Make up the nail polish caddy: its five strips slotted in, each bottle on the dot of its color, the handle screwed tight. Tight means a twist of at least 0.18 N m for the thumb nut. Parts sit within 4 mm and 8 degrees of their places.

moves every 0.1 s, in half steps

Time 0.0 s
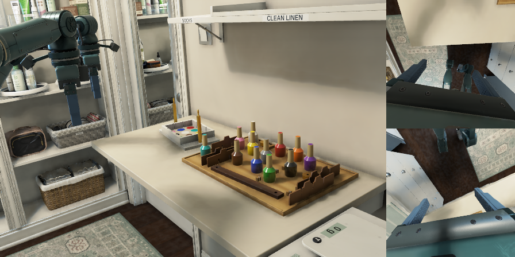C519 R423563464500600501468499595110e397522394 L415566544501600501531500405110e344527562

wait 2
R500502500
Re503490498 L500502500e499490506
Re504484495 Le498484508
Re506480494 Le498480508
Re506480494 Le498480508
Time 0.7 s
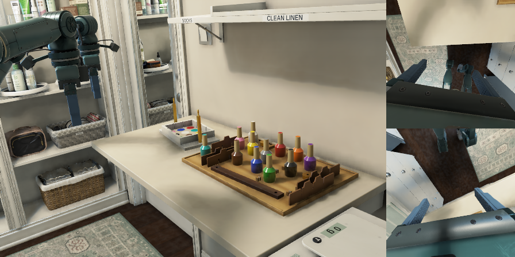C519 R423563464500600501468500595110e398520394 L415566544501600501532500405110e343524563

Re507476493 Le500476510
Re508472494 Le501474512
Re508470494 Le501470512
R500502500e508468494 Le501470512
Re509468496 Le501468512
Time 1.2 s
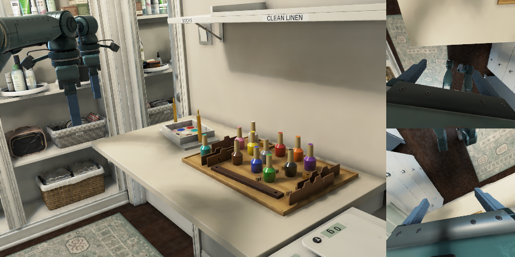C519 R423563464500600500468500595110e400512392 L415566544501600501532500405110e343517566

Re509468496 Le502468511
Re509468496 Le502468511
Re511468498 Le504468509
Re511468498 Le504468509
Re510468500 Le506470508
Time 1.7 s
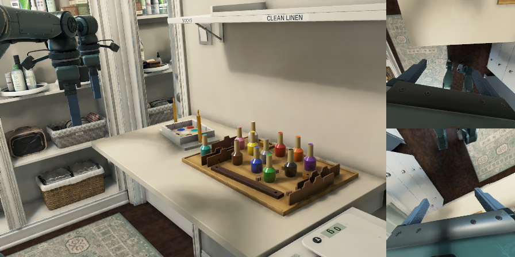C519 R423563464500600501468499595110e402503391 L415567544500600500531500405110e344508569

Re510470500 Le504472507
Re508474502 Le503474505
Re507478500 L500498500e505478504
R500498500e506482501 Le505484504
Re504486502 Le502488503
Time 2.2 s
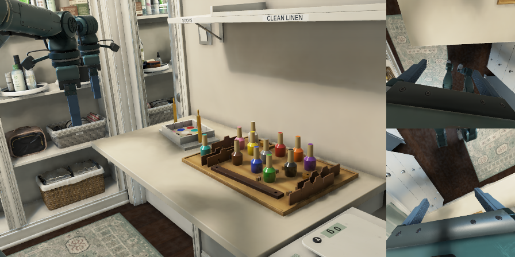C519 R423563464500600501468499595110e405497391 L415566544500600500531500405110e345502570

R500498500
Re503494501 Le503494501
hold
hold
L500500500
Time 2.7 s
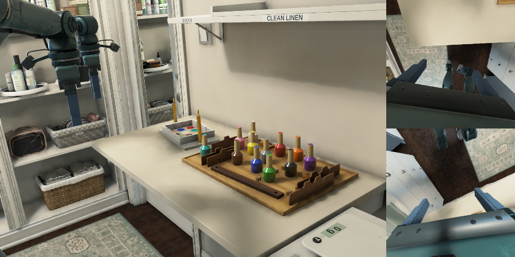C519 R423563464500600501468499595110e405495391 L415567544501600500531500405110e345500571

hold
hold
L487500502500506500500e490510514
L471502503500512500500e479520529
L448504506500520500500e463532545
L432504507500526500500e448534547
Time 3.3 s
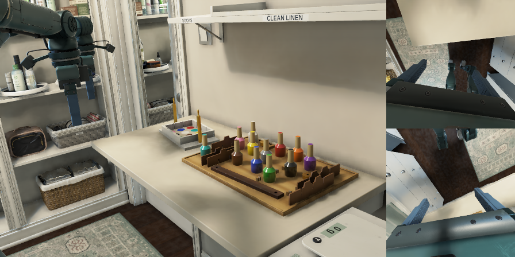C519 R423563464500600501468499595110e405495391 L409567544500600500523500403110e341504576

L422504507500532500500e438534544
L417502506500534500500e435542544
L415504507500534500500
L415506507501534502500
L415506507501534502500
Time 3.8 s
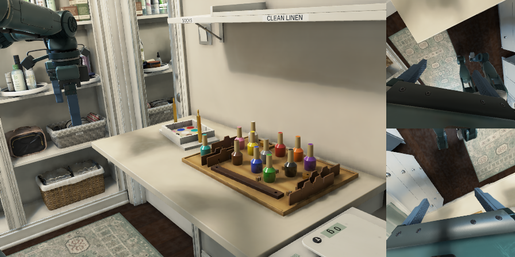C519 R423563464500600501468499595110e405495391 L387568547501600500493501400110e323515587

L417504506499534503500
L422504507498532501500
L430504507498528501500
L447504504501520502500
L468502502501514502500
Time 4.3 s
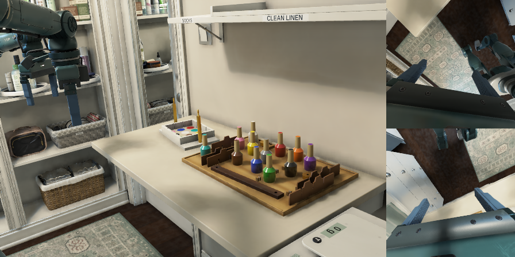C519 R423563464500600501468499595110e405495391 L368569548501600500466500406110e307527592

L486502500
L496500501
hold
hold
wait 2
R496502498501496502500
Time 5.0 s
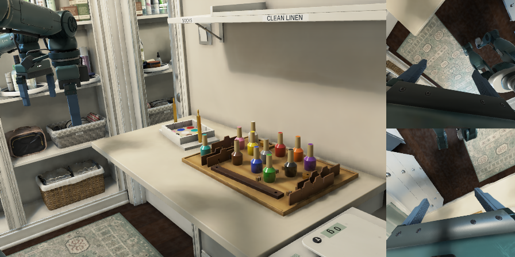C519 R423563464500600501468499595110e405495391 L366569549500600500464500407110e306528592

R493502493503494505500e511518481
R492504488507490507500e518532469
R492506484509488510500e519540460
R488506479511486509500e518548452
R489504473514486510500e515556444
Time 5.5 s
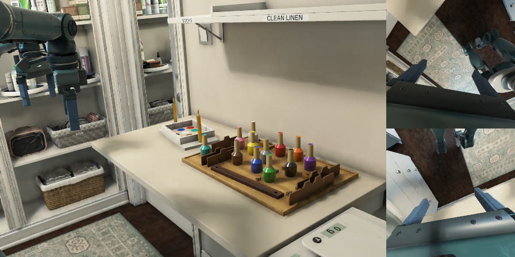C519 R421564461493599507459490591110e409504383 L366569549500600500464500407110e306528592

R493504464516486509500e512566436
R497506456517486508500e506574431
R499508448518488505500e495576428
R502508438516490502500e485582424
R504510427513494498500e472582423 Le499494498
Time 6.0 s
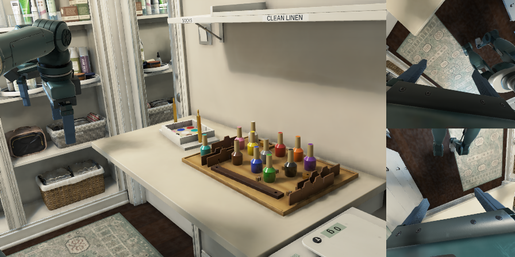C519 R420565448487597522450475583110e409523364 L366569549500600500464500407110e306528592

R506514419512498497500e458574424
R506516412510500493500e444568424
R504516406505504489500e434560431
R500516401499506488500e427554436
R495516400495508489500e421538444
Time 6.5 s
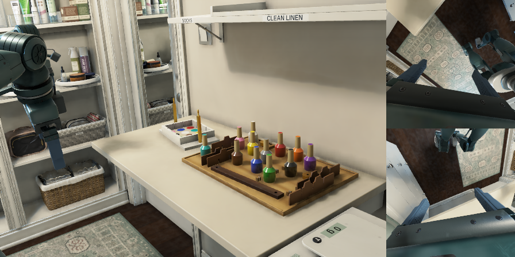C519 R421569424494596529449473581110e392541344 L366569549500600500464500407110e306528592

R490514400489510488500e417524452
R487512405487510487500e418518461
R483508410483510490500e423508468 Le502500499
R481504419483510492500e427498477
R481504429481508493500e437494482
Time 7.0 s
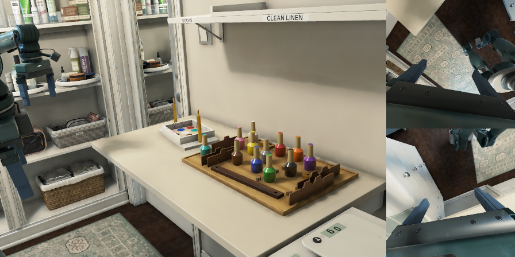C519 R418572401506598518454486588110e370545334 L366569549500600500464500407110e306528592

R481500440484508494500e449496489
R485498452487506495500e457492493 L500500500
R489498466491504497500e468490495
R492498481493502500500
R496500491
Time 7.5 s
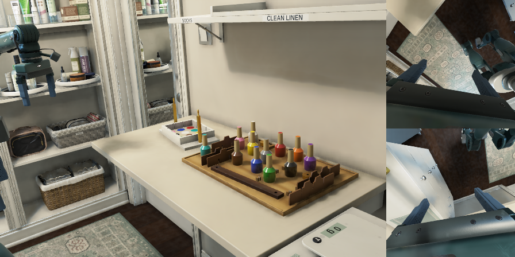C519 R413572387511599505459500591110e360543332 L366569549500600500464500407110e306528592

R499500498
hold
hold
hold
B504499505
B513497515
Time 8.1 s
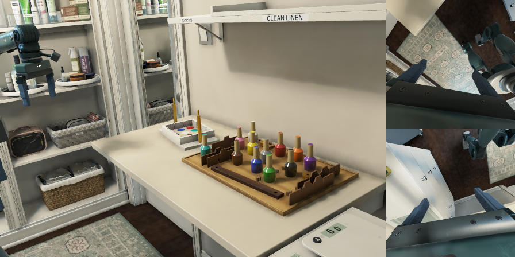C519 R414571388511599505458500591110e361543332 L366569549501600500464500407110e306528592

B524495528
R506502501500500500500 B535493540
B545492550
B552491559
B559490567
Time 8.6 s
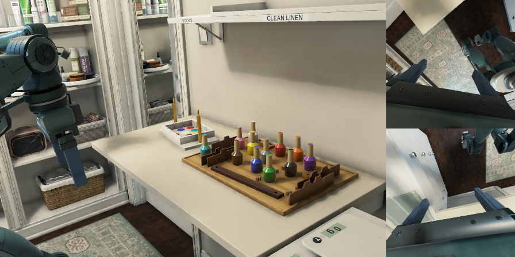C519 R439572403510599507447500585110e400543344 L371569557501600500477501403110e305528592

B563489573
B566489576
B567490576
B566490575
B563490572
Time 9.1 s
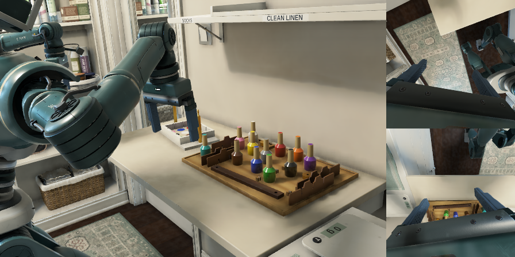C519 R488572451508599509424500565110e463543378 L377569577500600500507500400110e303528591

B558490567
B551491559
B543492550
B534494539
B524496527
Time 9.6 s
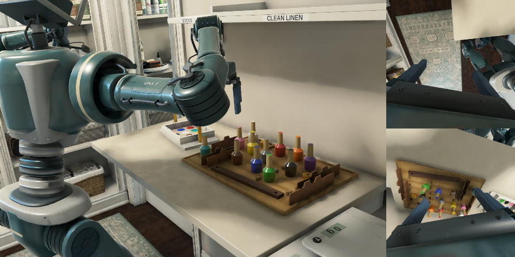C519 R512572492505599510412500548110e502543415 L377570592500600500527500404110e302528590

B512497514
hold
hold
hold
hold
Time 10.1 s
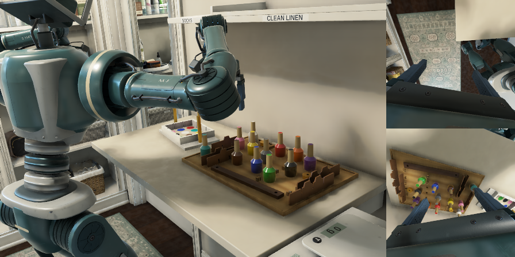C519 R514572496505599511411500546110e506543420 L376569593500600500530500404110e302528590

hold
hold
hold
hold
R502512499500502500500
R503522498500506500460
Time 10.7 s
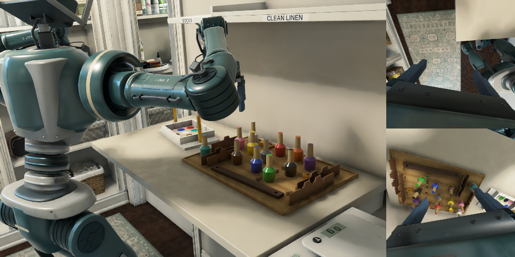C519 R514572496505599511411500546110e506543419 L377569593500600500530500404110e302528590

R509518496501514502460
R514508495501524504460
R520506494501532504460
R523506492499536503460
R525506490499538503460
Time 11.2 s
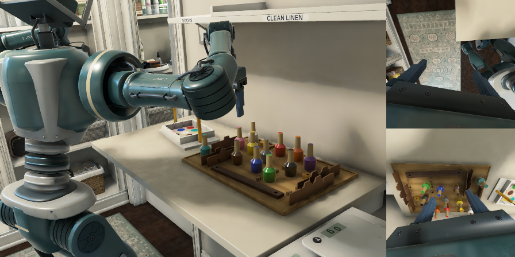C519 R519576495505599510427497568070e504542418 L377569593500600500530500404110e302528590

R523506492501538504460
R524506493502538503500
R524506493502538503500
R523506492501540504500
R523506492499540503500
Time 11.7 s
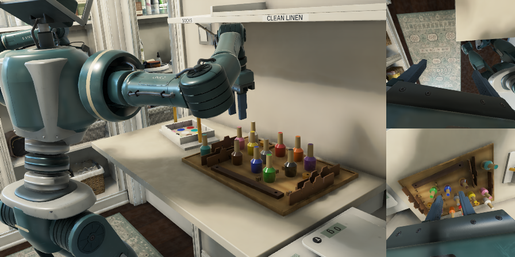C519 R525577492504600509456494590034e503541417 L377569593500600500530500404110e302528590

R524506493499538503500
R523506492501538504500
R523506492501538504500e501502502
R525508490499538503500e503508501
R524508493499538503500e503506501
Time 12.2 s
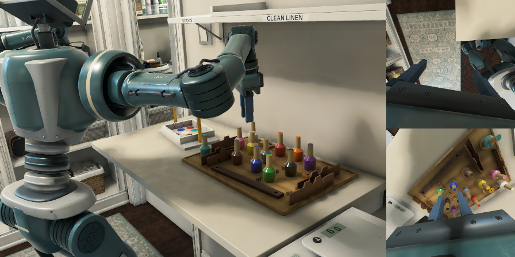C519 R531579490504600508487493599032e504541417 L377569593500600500530500404110e302528590

R524506493501538502500e500498500
R523506492499538503500
R523504492499538503500
R524504493499538503500
R524504493501538502500
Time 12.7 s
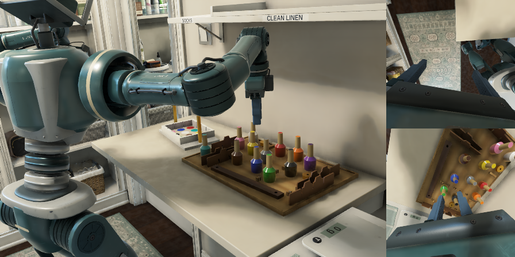C519 R538581488503600506526493596032e504541418 L377569593500600500530500404110e302528590

R523502492501538502500
R525502490499538503500
R523500492499538503500
R523500492499538503500
R523500492499538503500
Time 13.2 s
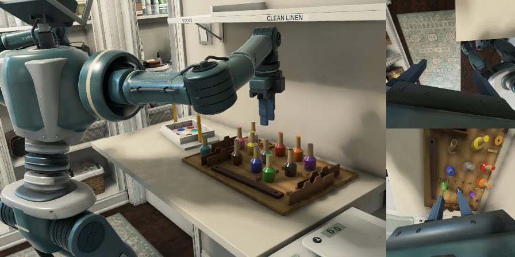C519 R544581486502600506555494583032e505540419 L377569593500600500530500404110e302528590

R523500492499538503500
R524500493500538500500
R524502493500538500500
R524504493499540503500
R523506492499540503500
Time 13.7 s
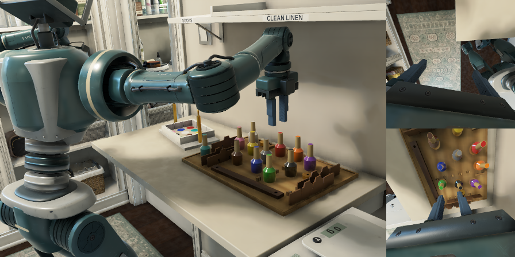C519 R551581484502600505581496558032e507540420 L377569593500600500530500404110e302528590

R525510490500538500500
R523512492500538500500
R523512492499538503500e507508507
R524512493499538503500
R526514492498538501500
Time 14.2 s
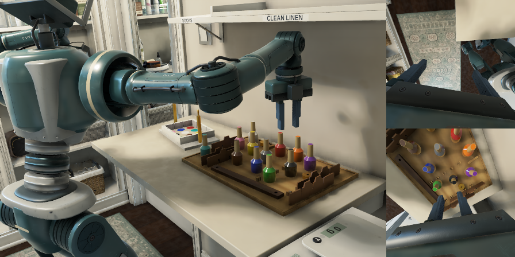C519 R558585481501600504598498522032e509541422 L377569593500600500530500404110e302528590

R523514492498538501500
R523514492500538500500
R524514493500538500500
R524516493498538501500
R523516492498538501500
